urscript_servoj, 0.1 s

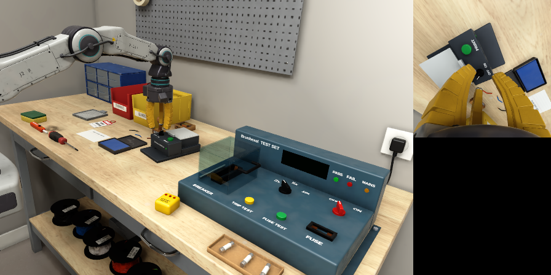R joints 2 61 45 74 -73, 633 -24 94, -1 0 -100, -94 33 1, 39. Torso joints 532. Camera -46 -825 463, 71 61 -36, 66 -75 5
servoj([0.0421, 1.0697, 0.7879, 1.2928, -1.2773])
rq_move(157)
set_torso([0.532])

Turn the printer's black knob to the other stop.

servoj([0.0404, 1.0663, 0.8045, 1.2676, -1.4413])
rq_move(209)
